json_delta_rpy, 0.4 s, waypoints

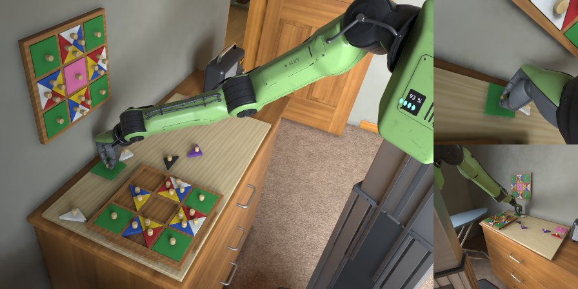R 460 -612 38, 2 -2 -100, 22 -98 3, 3, tips 15 33 125, 16 59 126, 6 43 74, -10 40 66. Base. Camera 754 219 802, -51 -60 -61, -81 57 11

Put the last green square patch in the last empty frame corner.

{"arm": {"position": {"x": -7.0, "y": 10.2, "z": 37.8}, "rotation": {"roll": -2.9, "pitch": 0.6, "yaw": -0.7}, "grip": 0.00, "thumb": {"thumb_x": 0.4, "thumb_y": 2.7, "thumb_z": -0.1}, "index": {"index_x": -0.2, "index_y": -2.3, "index_z": -0.5}, "middle": {"middle_x": 0.0, "middle_y": -0.1, "middle_z": -1.1}, "ring": {"ring_x": 0.0, "ring_y": 0.0, "ring_z": -1.1}}}
